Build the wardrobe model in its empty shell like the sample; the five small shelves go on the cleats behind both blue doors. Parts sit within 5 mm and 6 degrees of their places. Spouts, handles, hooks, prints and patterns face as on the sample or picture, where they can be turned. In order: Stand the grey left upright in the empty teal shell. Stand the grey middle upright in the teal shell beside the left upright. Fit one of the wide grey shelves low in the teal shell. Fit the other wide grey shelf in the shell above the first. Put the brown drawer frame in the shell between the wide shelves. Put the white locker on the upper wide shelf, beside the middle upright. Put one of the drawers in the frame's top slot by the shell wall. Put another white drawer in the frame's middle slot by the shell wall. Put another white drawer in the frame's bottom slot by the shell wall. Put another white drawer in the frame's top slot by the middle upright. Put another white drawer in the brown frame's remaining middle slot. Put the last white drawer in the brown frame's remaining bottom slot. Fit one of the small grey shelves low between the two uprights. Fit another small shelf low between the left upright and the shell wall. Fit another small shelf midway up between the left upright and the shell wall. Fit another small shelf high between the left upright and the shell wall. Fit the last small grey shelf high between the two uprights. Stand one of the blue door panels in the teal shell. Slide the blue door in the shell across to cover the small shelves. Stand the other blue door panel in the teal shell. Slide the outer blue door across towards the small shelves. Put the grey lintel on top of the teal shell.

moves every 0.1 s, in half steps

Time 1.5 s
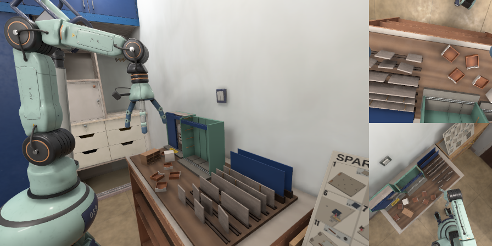C512 R457532404500600500484500599142t500418647i571541647m429541647e373452405

hold
R500492500
R502478500e500480500
R502466500500500498500e500462500
R506466501e500456498
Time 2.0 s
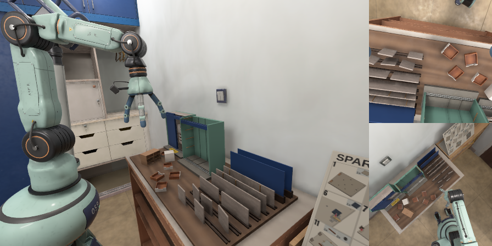C512 R457526404501600500483500599142t500418647i571541647m429541647e372448404

R504486501500500502500e504472499
R496500499
hold
hold
hold
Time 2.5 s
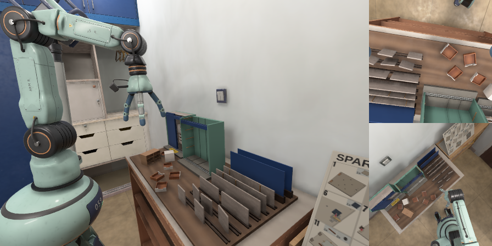C512 R456526404500600501484499599142t500418647i571541647m429541647e373445404

hold
R509504492500516500500t500509500i492495500m508495500
R511506482500532500500t500512500i490494500m510494500
R515510473500546500500t500511500i490495500m510495500
R518512468500556500500t500508499i491495499m509495499
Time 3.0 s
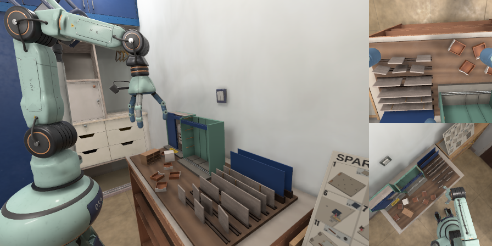C512 R459527399500600501510499600123t500430647i560535647m440535647e375445404

R520514465500562500500t500506500i491495500m509495500
R521512463500562500500t500505500i491494500m509494500
R519512464502560498500t500506500i490494500m510494500
R519514464502562498500t500507500i490494500m510494500
R520514465500562500500t500508500i490495500m510495500
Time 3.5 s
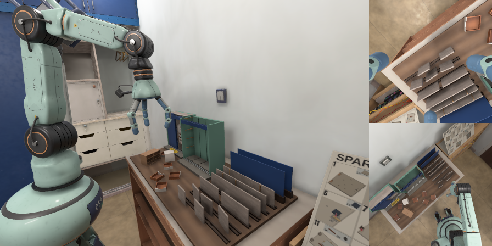C512 R465531390501600502563498577095t500440647i546526647m454526647e382445403

R522514465500562500500t500508500i490494500m510494500
R522512465500562500500t500508500i490494500m510494500
R519512464500562500500t500508500i490494500m510494500
R517514464500560500500t500509500i489494500m511494500
R520514465502560498500t500511500i489494500m511494500
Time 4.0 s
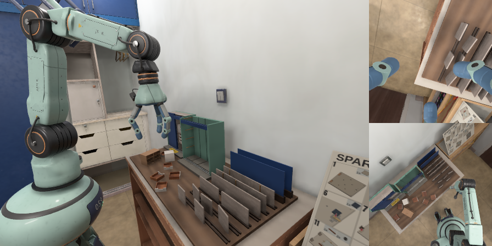C512 R470535380501600502595499530064t500453647i532518647m468518647e389447401

R520512465502562498500t500512500i489494500m511494500
R519512464500562500500t500512500i489494500m511494500
R519514464500562500500t500512500i489493500m511494500
R521514463502562500500t500513500i495497500m505497500
R520514465502562500500t500513500i495497500m505497500
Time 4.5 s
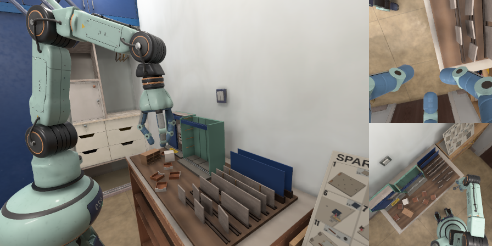C512 R476538370502600502596499472031t500472647i518511647m482511647e397449397

R520514465502560500500t500513500m503498500
R520514465502560500500t500504498i492495497m508495497
R519512464502562500500t500513494i480488489m520488489
R520512465500564500500t500505498i494496497m506496497
R520514465500562500500t500512496i489494494m511494494
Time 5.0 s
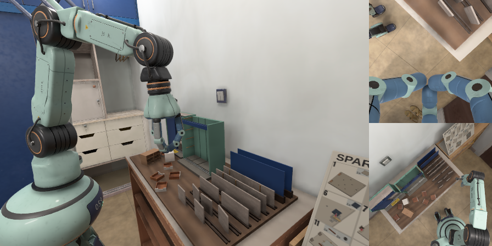C512 R481542361503600502564500423003t500486643i507503642m493503642e404452393

R520514465502560498500t500496504i509507505m491506505
R520514465502562498500
R519512464502562500500
R520514465502560500500
R520514465502562500500
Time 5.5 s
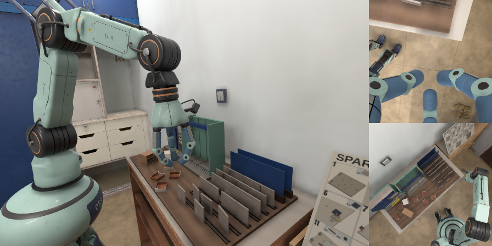C512 R486546351504600502512502401018t500482647i515509647m485508647e410455388

R519514464502562500500
R519514464502562500500
R522512465502562498500
R520512465504562497500
R520514465504562499500
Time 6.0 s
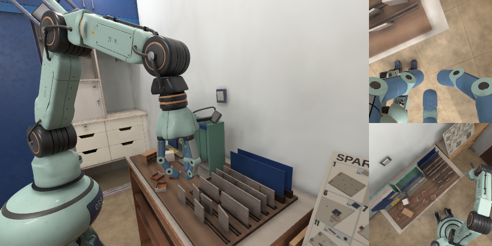C512 R492549342506600502455505411019t500482647i515509647m485508647e416460382

R519514464502562500500
R519514464502562500500
R520514465504562499500
R520514465504562499500
R520514465502562500500
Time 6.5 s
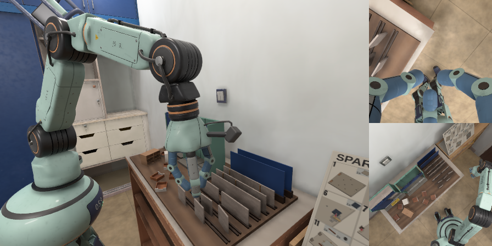C512 R497553332506600502414506450019t500482647i515509647m485508647e422466376

R520514465502560500500
R517510472502550498500
R512508477502540498500
R506504489502522500500
R502502498500506500500
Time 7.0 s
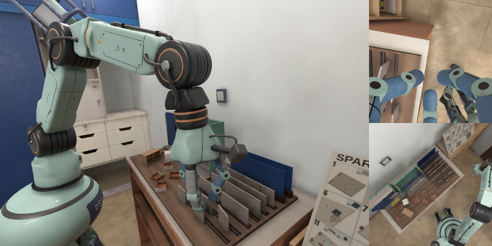C512 R500555326507600501402507484019t500482647i515509647m485508647e426471371

hold
R500500500
B500500501
B502498509
B506494524
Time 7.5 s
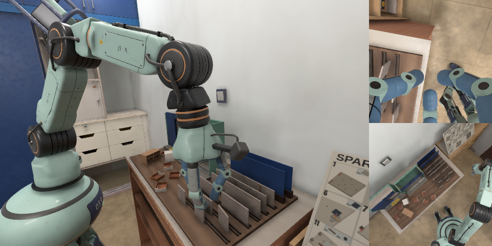C512 R502555328507600501402507482019t500482647i515509647m485508647e427470372

B510490541
B513487554
B516485563
B517485566
B516485567
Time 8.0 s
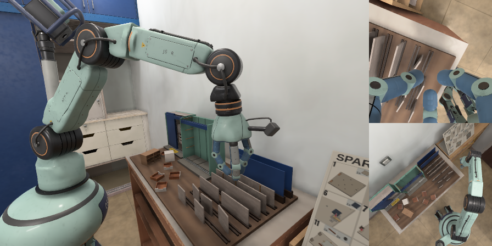C512 R525555353507600502408507461019t500482647i515509647m485508647e441470378

B514487560
B512489547
B508492533
B504496517
hold
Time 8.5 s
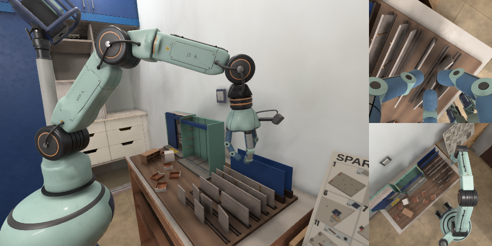C512 R536555370506600503414507449019t500482647i515509647m485508647e450470386

hold
hold
hold
hold
hold
hold
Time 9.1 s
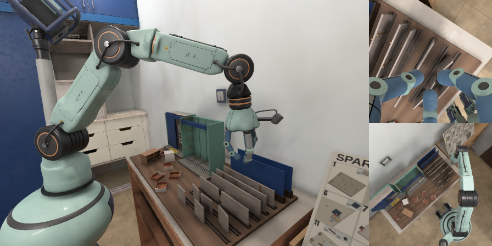C512 R536555370506600503414507449019t500482647i515509647m485508647e450470385

R516516511498500498500
R535534524497500496500
R554552534497500496500
R563562540495500495500
R568566543495502493500
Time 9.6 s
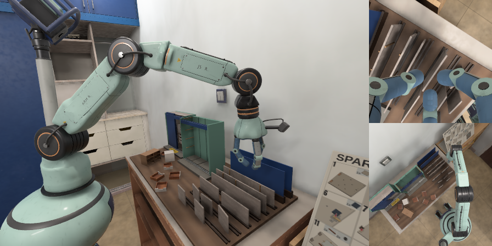C512 R546565376509600501415508449019t500482647i515509647m485508647e458479388

R568566543495502493500
R568566543495500493500
R566566542495500493500
R557568538495500495500
R545566530497500495500
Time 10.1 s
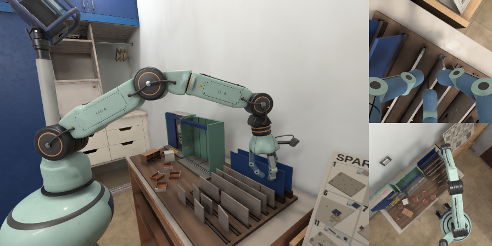C512 R564583387513599495414509449019t500482647i515509647m485508647e471500394

R528558517
R511544506
R502522500
hold
hold
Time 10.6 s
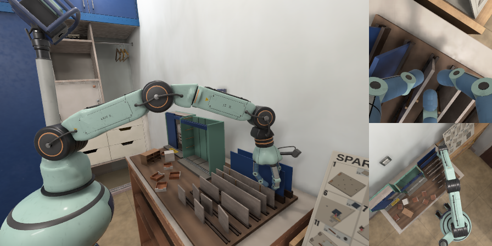C512 R568592389515599495415510449019t500482647i515509647m485508647e475508395

hold
R500516498498502500500
R499530496
R500536498
R502530498500500498500
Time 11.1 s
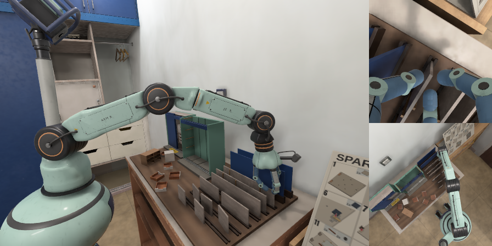C512 R567597389515599494414510450019t500482647i515509647m485508647e475510395

R500524498
R500520500
R500520500
R500520500
R500516500
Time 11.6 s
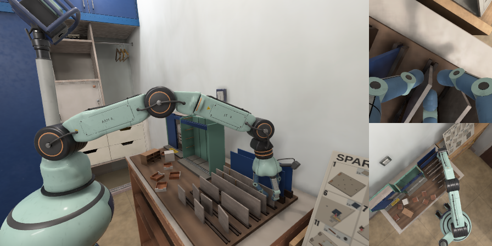C512 R567603389516599494414510450019t500482647i515509647m485508647e476512395

R500512500
R500508500
hold
hold
hold
Rt500506500i496497500m505498500
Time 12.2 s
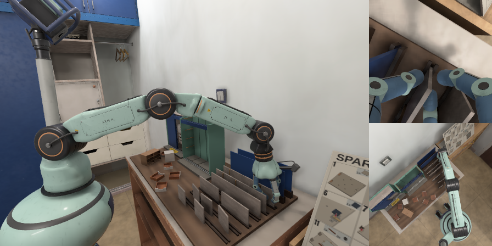C512 R567605389516599494414510450019t500482647i515509647m485508647e476513395

R502500502
Rt500506500i495497500
Rt500506500i495497500m505497500
Rt500501500i495497500m505497500
Rt500501499i499499499m505496499
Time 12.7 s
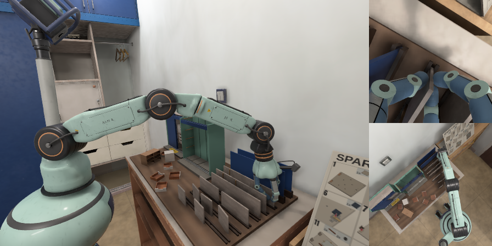C512 R568605389516599494414510450006t500488648i510506648m491506648e477514395

R500500500m506496499
Rt500508497i495497497m503497497
R500496500t500511496i491494496m507495495
R494476501t500513494i487492493m510492492
R488452502502500502500i489492494
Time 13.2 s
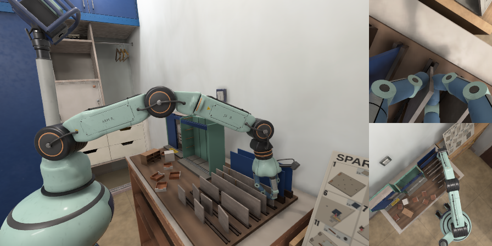C512 R567602389516599494414510450002t500489647i506505646m494505646e476512395

R483432506507500505500i491492494
R482426510510500508500i491493494
R479422516514498509500
R478422521518498511500
R475426526523498514500
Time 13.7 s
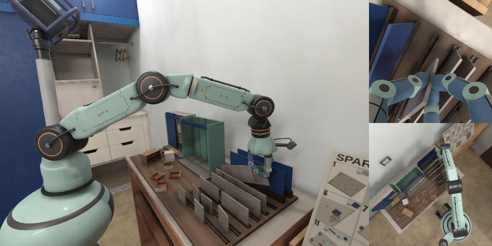C512 R561581394508599506414511450001t500489647i506505646m494505646e472501394

R474430532524496516500
R471434536526496517500
R469440539528496517500
R471448536527498515500
R476458531523498514500
